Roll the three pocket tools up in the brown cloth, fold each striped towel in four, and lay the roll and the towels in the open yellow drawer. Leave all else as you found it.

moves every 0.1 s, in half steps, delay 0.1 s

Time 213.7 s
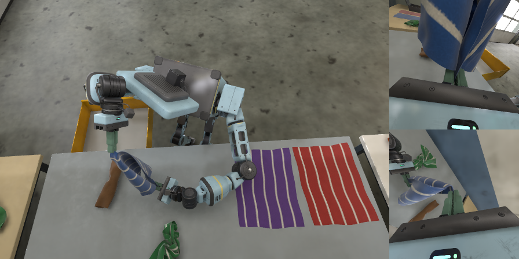C563 R429668315491560421471422444001e387689391 L436756308409520535536500593003e552765325

hold
hold
hold
hold
hold
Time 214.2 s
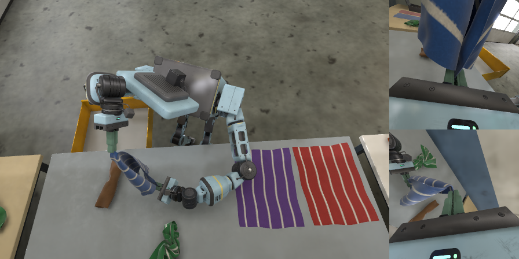C563 R429668315491560421471422444001e387689391 L436756308409520535536500593003e552765325

hold
hold
hold
hold
hold
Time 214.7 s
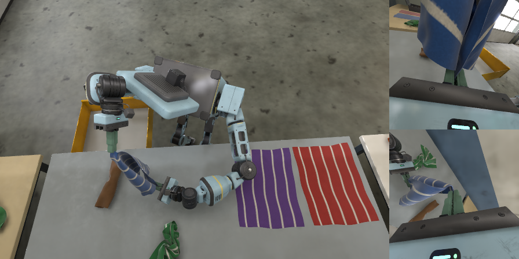C563 R429668315491560421471422444001e387689391 L436756308409520535536500593003e552765325

hold
hold
hold
hold
hold
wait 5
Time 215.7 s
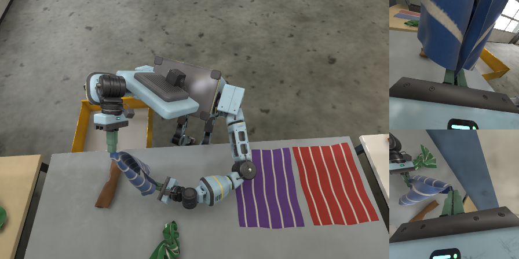C563 R429668315491560421471422444001e387689391 L436756308409520535536500593003e552765325

hold
hold
hold
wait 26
R497502502 L514494496499498498500
R492506503 L531486493
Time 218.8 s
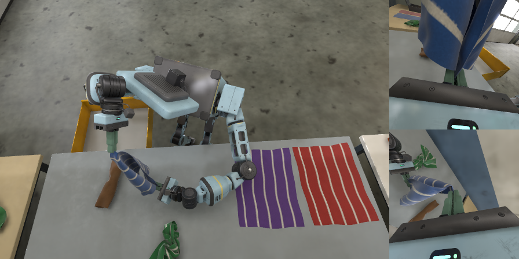C563 R429668315491560421471422444001e387689391 L437756308409521535535500594003e553765325

R489508505 L546476490498498497500
R487510506502500499500 L554472488499496494500
R484512505 L561468485e548470505
R483512506 L566468485500498496500e548472508
R484512505 L564470486499498494500e544478510
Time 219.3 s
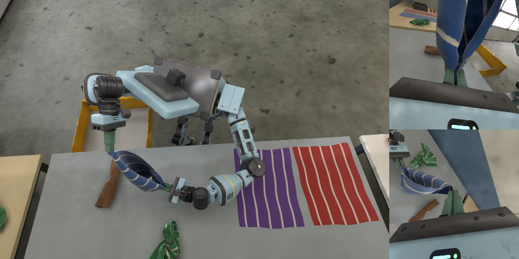C563 R425671316491561421471423444001e382691392 L452749304408525532533500594003e565759326

R485510507502500499500 L559470489e537482510
R487510506 L549476491498498497500e531482509
R490506504 L535482492498498497500
L518492496
hold
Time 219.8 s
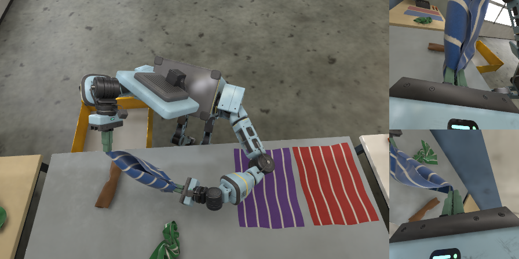C563 R422673318492562422471423443001e379693393 L464743302409528530531500595003e572755329

R500500500
hold
hold
hold
hold
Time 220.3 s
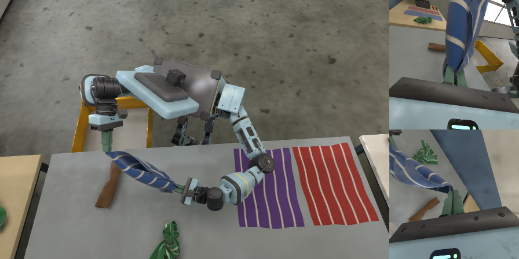C563 R422673318492562422471423443001e379693393 L464743302409528530531500595003e572755329

hold
hold
hold
hold
hold
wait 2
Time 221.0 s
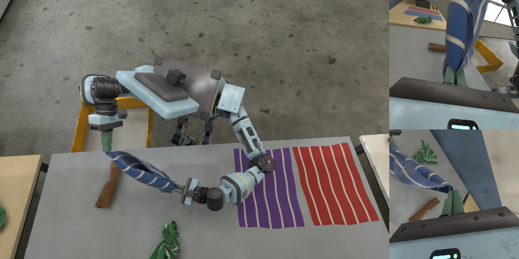C563 R422673318491562422471423443001e379693393 L463743302409528530531500595003e572755329

hold
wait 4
L500500500499500498517
hold
hold
hold
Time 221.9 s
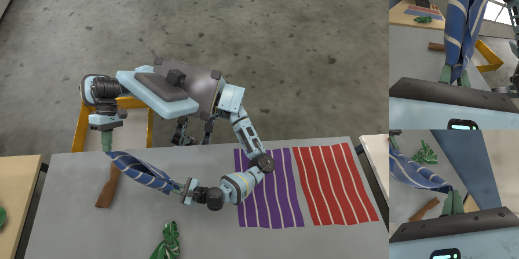C563 R422673318491562422471423443001e379693393 L463743302409529530531500595020e572755328

L500500500500500500520
hold
hold
hold
hold
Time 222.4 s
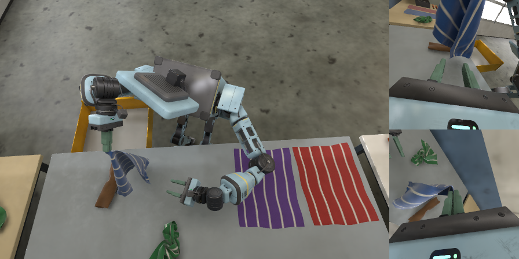C563 R422673318491562422471423443001e379693393 L463743302409529530531500595040e572755328

hold
hold
hold
hold
hold
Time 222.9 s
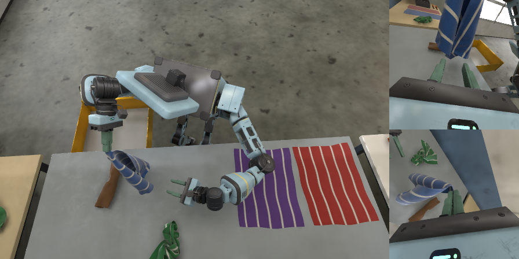C563 R422673318491562422471423443001e379693393 L463743302409529530531500595040e572755328

hold
hold
hold
R502498499500490500500 L502500499501500502500
R505496497500478500500 L502502499
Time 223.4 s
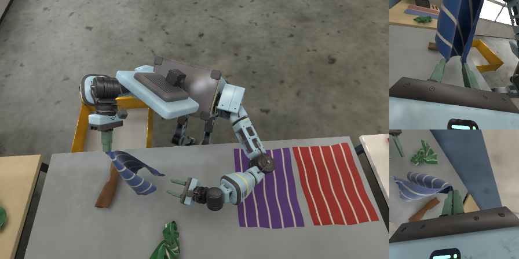C563 R422673318492562422471423443001e379693393 L463743302409529530531500595040e572755328

R505492497500474500500 L502506496502498503500
R505492497500474500500 L502506496
R507490496498472501500 L505508497500500504500
R507488496498472501500 L505508497
R507486496499474498500 L504510495501500502500
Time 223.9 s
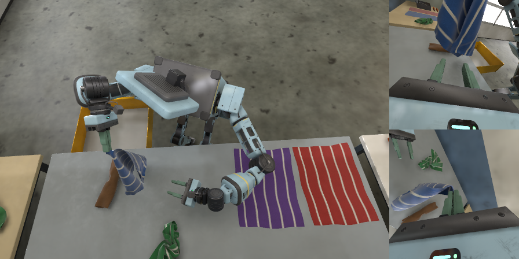C563 R423671317511562422486423437001e377696392 L464745301408526530531500595040e573757329

R507488496499474498500 L504510495501500502500
R505488497500474500500 L505510497502500503500
R506486499500472500500 L505510497500500504500
R506486499498472501500 L505510497
R506488499498474501500 L504508495501500502500
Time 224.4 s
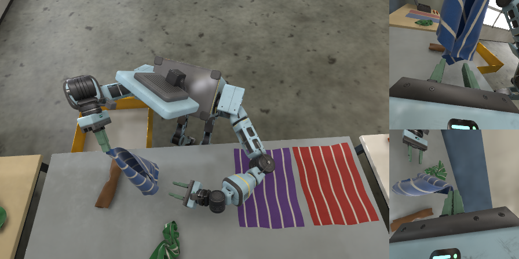C563 R425667316530562428502424436001e378697390 L466748300407523530531500595040e574760330

R506490499500474500500 L502506496502500503500
R506490499500474500500 L503508498
R504492500500474500500 L503506498500500504500
R504494502499476498500 L502504499
R504498502499484498500
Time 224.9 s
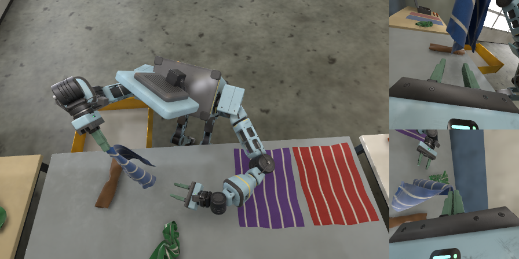C563 R426665316547562437518423438001e382696388 L467749299407520530531500595040e574762331

L500500500
hold
hold
hold
hold
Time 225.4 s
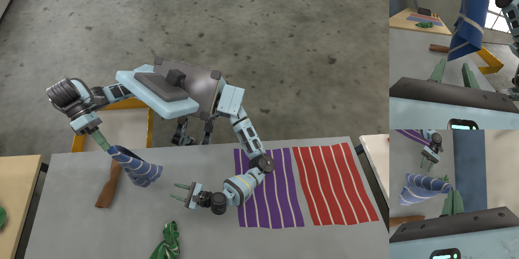C563 R427665316550561439520423439001e382696388 L467749299407520530531500595040e574762331

hold
hold
hold
hold
hold
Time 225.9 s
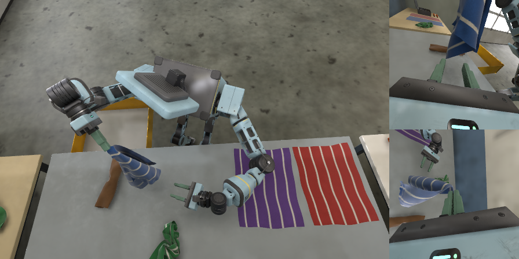C563 R427665316550561439520423439001e382696388 L467749299407520530531500595040e574762331

hold
hold
hold
hold
hold
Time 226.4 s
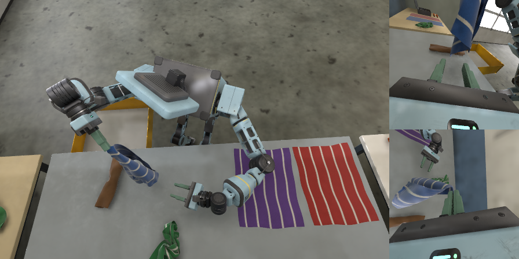C563 R427665316550561439520423439001e382696388 L467749299407520530531500595040e574762331

hold
hold
hold
hold
hold
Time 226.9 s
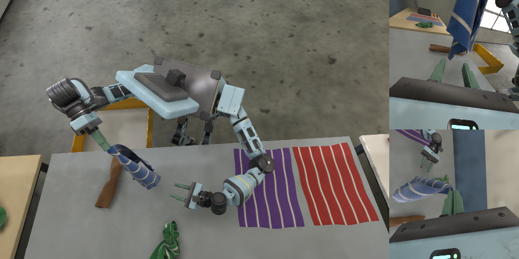C563 R427665316550561439520423439001e382696388 L467749299407520530531500595040e574762331

hold
hold
hold
hold
hold
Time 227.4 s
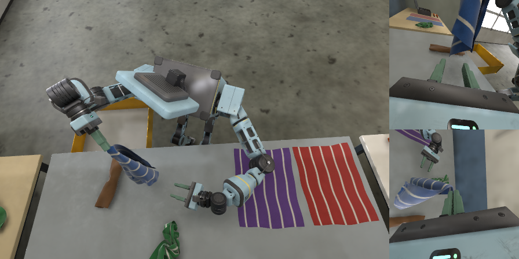C563 R427665316550561439520423439001e382696388 L467749299407520530531500595040e574762331

hold
hold
hold
hold
hold
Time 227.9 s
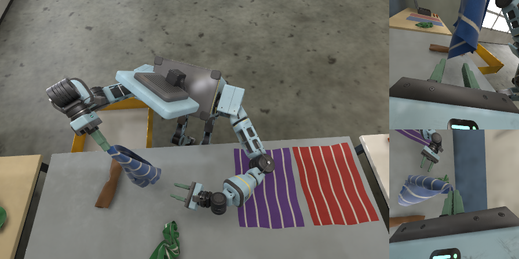C563 R427665316550561439520423439001e382696388 L467749299407520530531500595040e574762331

hold
hold
hold
hold
hold
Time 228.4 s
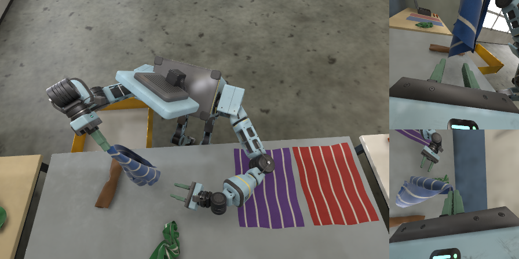C563 R427665316550561439520423439001e382696388 L467749299407520530531500595040e574762331

hold
hold
hold
hold
hold
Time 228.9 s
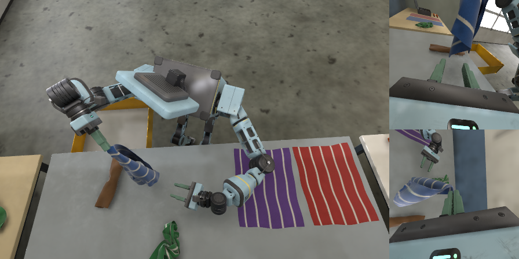C563 R427665316550561439520423439001e382696388 L467749299407520530531500595040e574762331

hold
hold
hold
hold
hold
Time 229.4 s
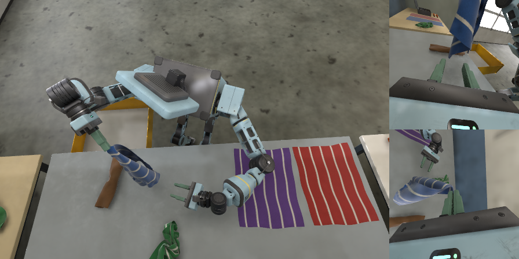C563 R427665316550561439520423439001e382696388 L467749299407520530531500595040e574762331

hold
hold
hold
hold
hold
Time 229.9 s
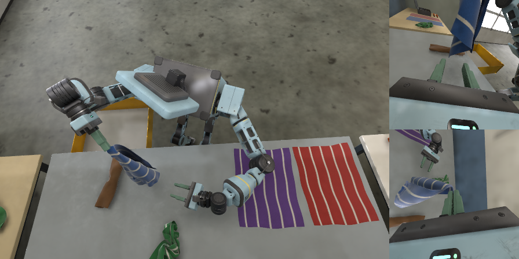C563 R427665316550561439520423439001e382696388 L467749299407520530531500595040e574762331

hold
hold
hold
hold
hold
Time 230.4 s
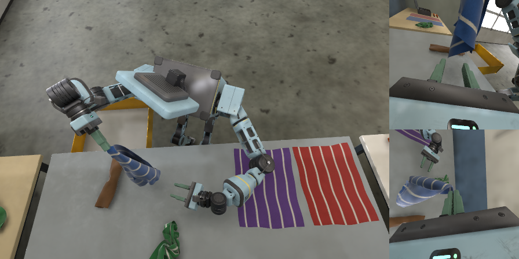C563 R427665316550561439520423439001e382696388 L467749299407520530531500595040e574762331

hold
hold
hold
hold
hold
hold
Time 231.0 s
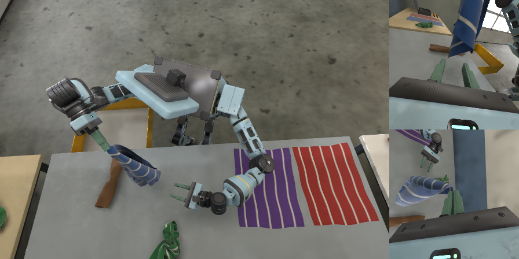C563 R427665316550561439520423439001e382696388 L467749299407520530531500595040e574762331

hold
hold
hold
hold
hold
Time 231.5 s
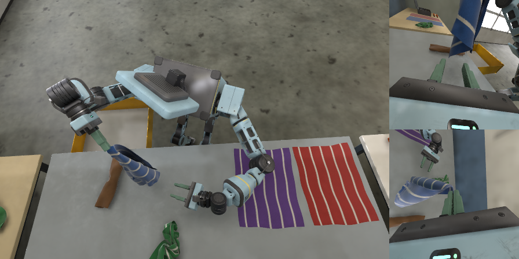C563 R427665316550561439520423439001e382696388 L467749299407520530531500595040e574762331

hold
hold
hold
hold
hold
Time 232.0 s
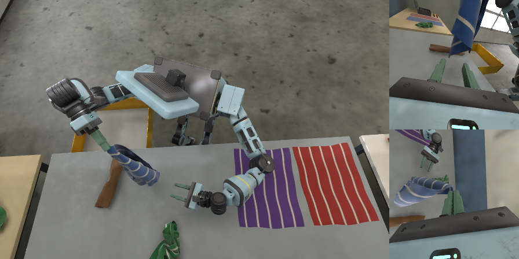C563 R427665316550561439520423439001e382696388 L467749299407520530531500595040e574762331

hold
hold
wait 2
L496502509502506503500
L491504520504512507497
L487506525504514507500
